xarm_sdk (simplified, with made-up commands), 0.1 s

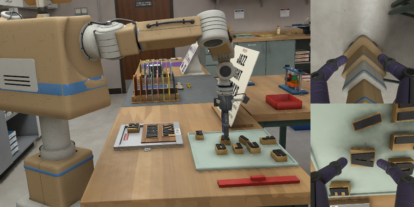R 356 -511 47, 0 0 -100, -91 -41 0, 54, tips 0 -36 146, 0 35 146. L 299 298 117, 0 1 -100, 71 -70 0, 56, tips 0 37 146, 0 -36 147. Base. Camera -759 -905 467, 82 51 -25, 52 -86 -6
right.set_servo_cartesian([356.0, -511.3, 47.1, 179.9, 0.1, -66.1])
right.set_gripper_position(362)
right.move_thumb(0.0, -35.7, 145.7)
right.move_index(0.0, 34.6, 146.4)
left.set_servo_cartesian([298.8, 298.3, 117.4, -179.8, -0.4, 45.4])
left.set_gripper_position(376)
left.move_thumb(0.0, 36.6, 145.8)
left.move_index(0.0, -35.8, 146.5)
base.move(0.0, 0.0, 0.0)

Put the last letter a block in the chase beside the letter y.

right.set_servo_cartesian([355.8, -511.4, 31.8, 180.3, 0.0, -66.1])
right.set_gripper_position(364)
right.move_thumb(0.0, -35.8, 145.7)
right.move_index(0.0, 34.4, 146.5)
left.set_servo_cartesian([298.7, 298.3, 117.4, -179.8, -0.4, 45.4])
left.set_gripper_position(377)
left.move_thumb(0.0, 36.5, 146.2)
left.move_index(0.0, -36.2, 146.6)
base.move(-0.2, -0.1, 0.0)
